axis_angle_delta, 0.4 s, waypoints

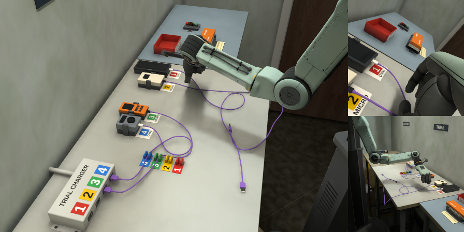R 579 279 900, 17 3 -98, 87 -48 14, 7, tips 22 38 129, 23 76 131, 8 52 88, -13 49 79. Base. Camera -536 576 1620, 77 -16 -62, -20 -98 1

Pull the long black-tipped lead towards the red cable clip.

position: -16.3 -3.9 0.3; rotation: 0.22 0.13 0.97 8.6; gripper: 0.7; thumb: 0.0 0.0 0.0; index: 0.0 0.0 0.0; middle: 0.0 0.0 0.2; ring: 0.0 -0.1 0.1
base: 0.0 0.0 0.0
